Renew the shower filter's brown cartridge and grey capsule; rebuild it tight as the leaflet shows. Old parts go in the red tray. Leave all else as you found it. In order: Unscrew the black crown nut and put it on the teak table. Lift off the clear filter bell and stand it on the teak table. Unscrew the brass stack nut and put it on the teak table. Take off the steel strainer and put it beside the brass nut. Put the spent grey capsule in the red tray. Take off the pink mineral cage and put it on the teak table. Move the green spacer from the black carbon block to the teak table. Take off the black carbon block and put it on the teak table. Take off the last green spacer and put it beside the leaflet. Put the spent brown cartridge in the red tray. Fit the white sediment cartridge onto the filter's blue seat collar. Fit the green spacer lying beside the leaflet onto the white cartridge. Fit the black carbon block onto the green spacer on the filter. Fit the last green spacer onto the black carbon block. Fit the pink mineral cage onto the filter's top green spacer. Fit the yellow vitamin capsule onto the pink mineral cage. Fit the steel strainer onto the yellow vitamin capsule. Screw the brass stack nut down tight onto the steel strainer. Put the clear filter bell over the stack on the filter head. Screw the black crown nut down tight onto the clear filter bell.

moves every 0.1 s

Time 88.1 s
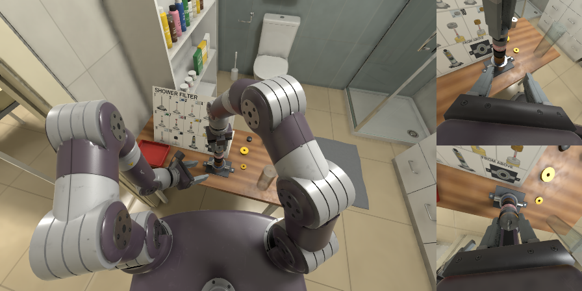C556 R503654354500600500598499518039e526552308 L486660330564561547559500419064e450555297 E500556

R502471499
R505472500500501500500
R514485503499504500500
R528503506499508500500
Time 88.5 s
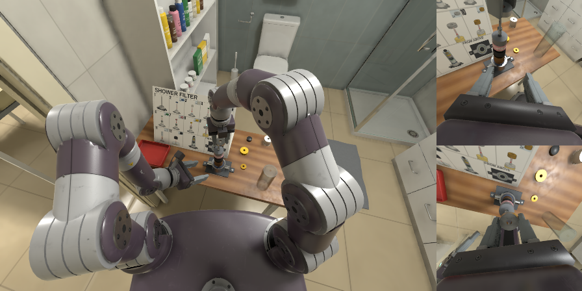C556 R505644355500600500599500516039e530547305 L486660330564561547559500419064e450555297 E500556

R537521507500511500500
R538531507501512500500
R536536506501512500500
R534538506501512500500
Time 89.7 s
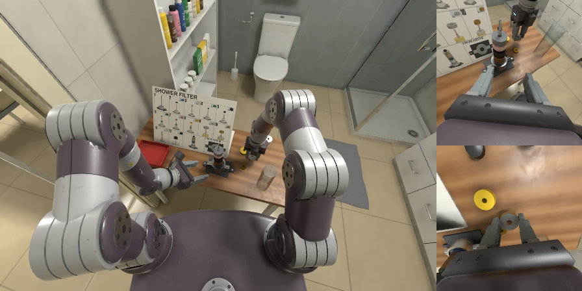C556 R545692364500600499596500471039e547575329 L486660329563562547559500420064e449555297 E500556

R502525499
R500515499
R500506499
R500502499
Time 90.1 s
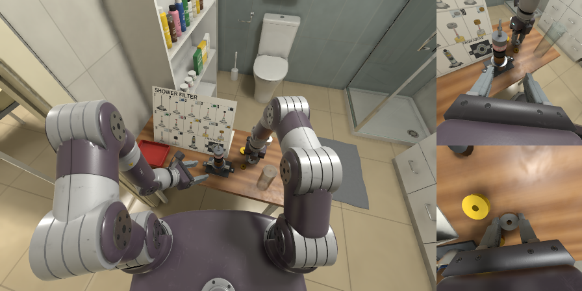C556 R546700364500600500596500471039e547582331 L486660329563561547559500420064e449555297 E500556

hold
hold
R500500500500500500515 L503497504500499500500
R500499500 L506494511500498500500
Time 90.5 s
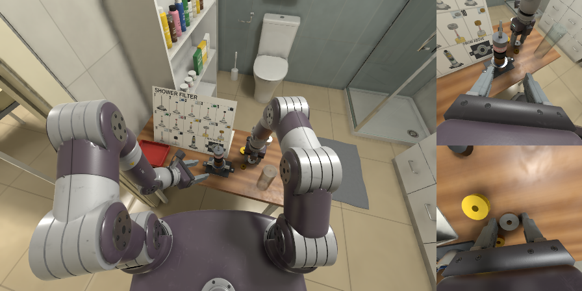C556 R546700364500600500596500471053e547582332 L486660330563561547560500420064e450555297 E500556

R500493499 L510489521500495500500
R501486499500501501510 L515486531500493500500
R505478498500507500500 L522489536500493500500
R511474498500516500500 L527495537501495500500
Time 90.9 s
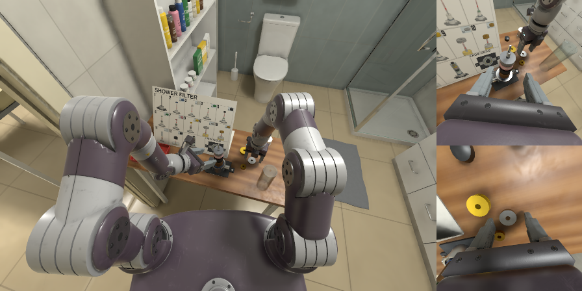C556 R547693364500600500593500464064e548577330 L494656345558562552567500426064e457552296 E500556

R519479495500530500500 L527503532501497500500
R526486494500542500500 L524508525
R529490493500547500500 L518508517
R531490492500548500500 L512504510
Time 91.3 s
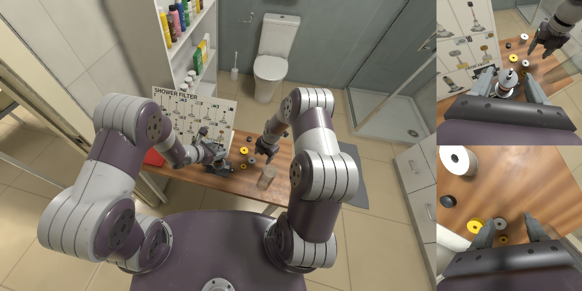C556 R558687361500600501555501417064e554571326 L503659355557562554568500427064e464556302 E500556

R531490492500548500500 L505501504
R531491492499549500500
R531491493499548500500
R530491493500547500500
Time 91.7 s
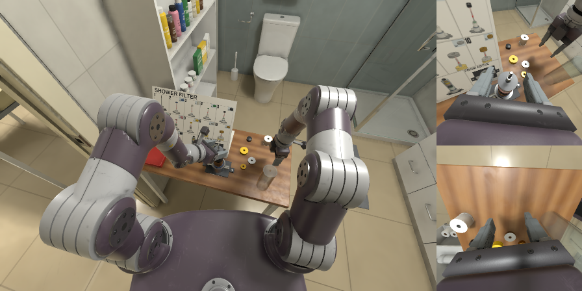C556 R572683359499600500486500401064e563568323 L504659356557562554568500427064e465557303 E500556

R528492493500545499500
R525492494500540499500
R518494496499529499500
R511496497499518500500
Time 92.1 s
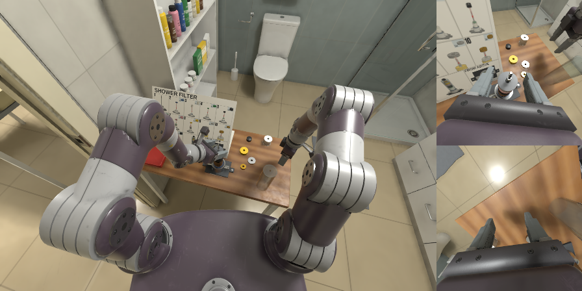C556 R581681357500600500439500421064e569566321 L504659356557562554568501427064e465557303 E500556

R505498498500508500500
hold
hold
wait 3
R498499499 L498499499
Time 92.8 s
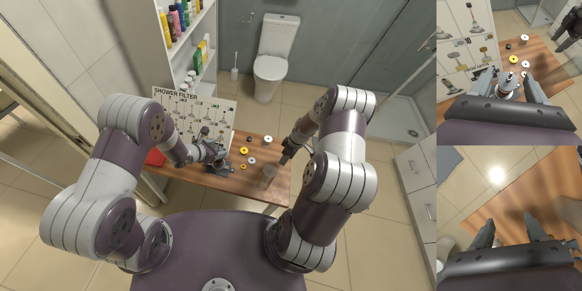C556 R582680357500600500435500424064e570566320 L504659356557562554568501427064e465557303 E500556

hold
hold
hold
L500499499500500500460
